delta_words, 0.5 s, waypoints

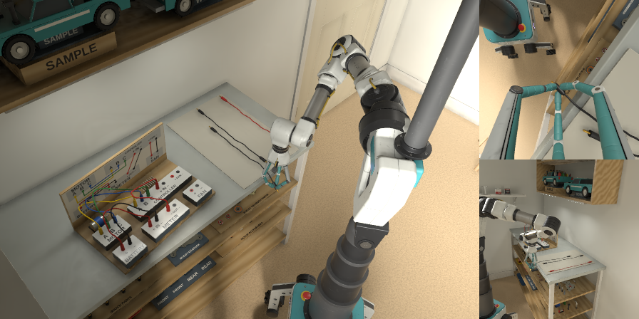R 200 1331 1102, 1 100 -1, -69 2 72, 8, tips 0 -12 199, 9 3 197, -10 3 197. Base. Camera 2107, 3 73 68, 100 -4 0

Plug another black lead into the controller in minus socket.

R right 1 down 20 near 3 tipaway 4 tipleft 4 close 8t500500501i485497495m514497495 B500500500
